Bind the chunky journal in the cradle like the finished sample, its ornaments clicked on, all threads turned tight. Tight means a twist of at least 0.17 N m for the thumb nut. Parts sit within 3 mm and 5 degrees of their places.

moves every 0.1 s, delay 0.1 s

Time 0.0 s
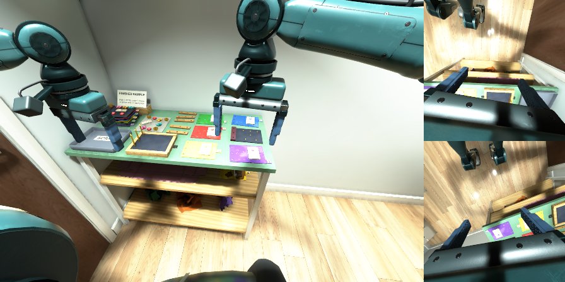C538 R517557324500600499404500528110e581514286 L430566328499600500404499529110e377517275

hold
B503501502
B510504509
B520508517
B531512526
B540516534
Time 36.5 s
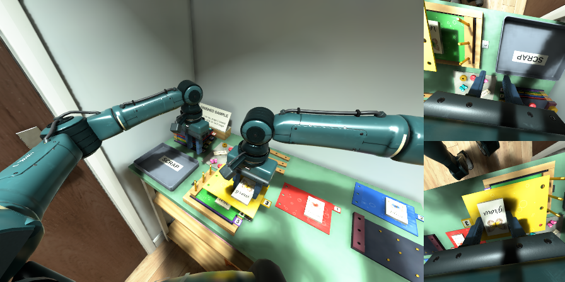C538 R522600320500600500418501557049e589536288 L482599366500600499425501566038e422555323

R498500502500500500500e497498501 L477497538500505500500
L482497528500504500500
L489498518501503500500
L495500509
L498500503
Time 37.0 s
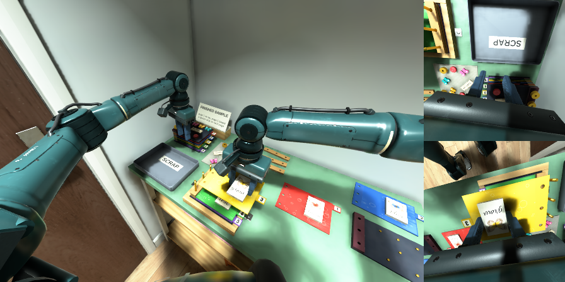C538 R519600322500600500418500557049e587535289 L471597384501600500430501572038e426552325

hold
L500500500
R499500500
R494501503
R489501507
R485502510
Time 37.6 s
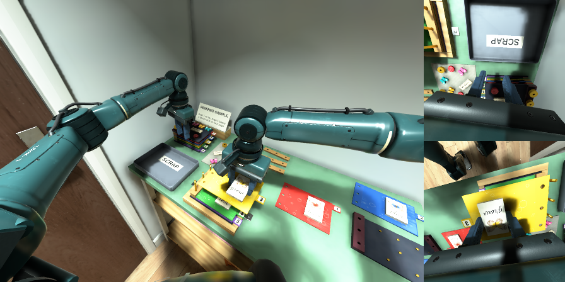C538 R519600322500600500418500557049e586536290 L471597385500600500430500572038e426552325

R484503510
R487504508
R491506506
R496507503
R499506501
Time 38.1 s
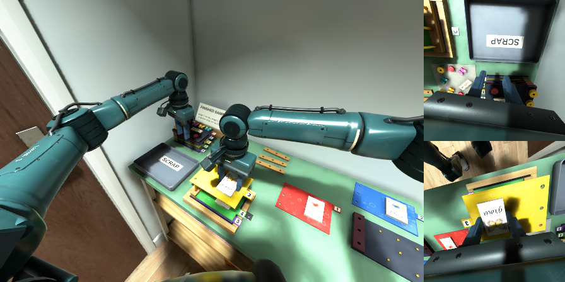C538 R512602326500600500418500557049e578538293 L471597385500600500430500572038e426552325

R500506500
R500507500
R500507500
R500507500
hold
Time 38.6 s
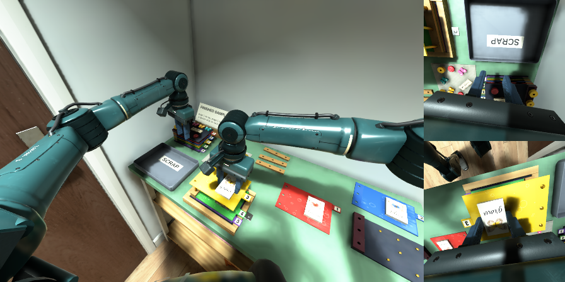C538 R511606327500600500418500557049e578540293 L471597385500600500430500572038e426552325

hold
hold
R500509500
R501518500
R501521499
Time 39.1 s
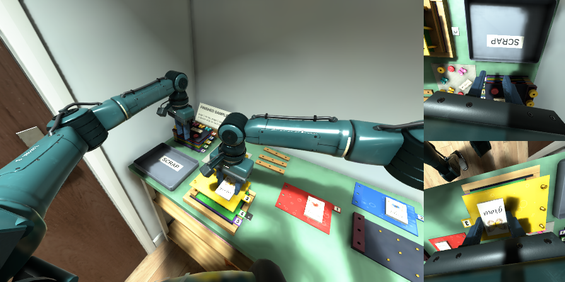C538 R511608327500600500418500557049e578541293 L471597385500600500430500572038e426552325

R500518499
R500513500
R500509500500500500519
R500505500
hold
